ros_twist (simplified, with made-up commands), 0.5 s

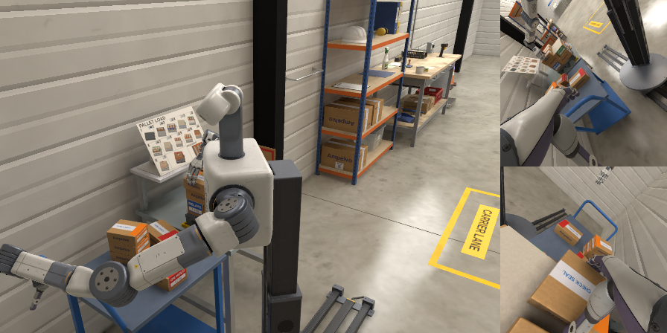R 117 -773 276, 2 0 -100, 68 73 2, 96, tips 16 -21 117, 21 113 119, 4 113 122, -12 112 119, -27 104 102. L 607 58 329, 10 -8 -99, 72 70 2, 96, tips 15 28 114, 21 -121 114, 4 -122 115, -13 -122 112, -28 -118 91. Base. Camera 185 1130 1202, -15 -90 -41, -99 17 -1

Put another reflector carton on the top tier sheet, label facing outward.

right_twist: {linear: {x: -0.001, y: -0.001, z: 0.015}, angular: {x: -0.28, y: 0.25, z: 0.00}}
right_gripper: {position: 0.096}
right_thumb: {thumb_x: -0.001, thumb_y: 0.000, thumb_z: 0.001}
right_index: {index_x: 0.000, index_y: 0.000, index_z: 0.000}
right_middle: {middle_x: 0.000, middle_y: 0.000, middle_z: 0.000}
right_ring: {ring_x: 0.000, ring_y: 0.000, ring_z: 0.000}
right_little: {little_x: -0.002, little_y: 0.003, little_z: -0.002}
left_twist: {linear: {x: 0.000, y: 0.000, z: 0.000}, angular: {x: 0.00, y: 0.00, z: 0.00}}
left_gripper: {position: 0.096}
left_thumb: {thumb_x: 0.000, thumb_y: 0.000, thumb_z: 0.000}
left_index: {index_x: 0.000, index_y: 0.000, index_z: 0.000}
left_middle: {middle_x: 0.000, middle_y: 0.000, middle_z: 0.000}
left_ring: {ring_x: 0.000, ring_y: 0.000, ring_z: 0.000}
left_little: {little_x: 0.000, little_y: 0.000, little_z: 0.000}
cmd_vel: {linear: {x: 0.000, y: 0.000}, angular: {z: 0.000}}
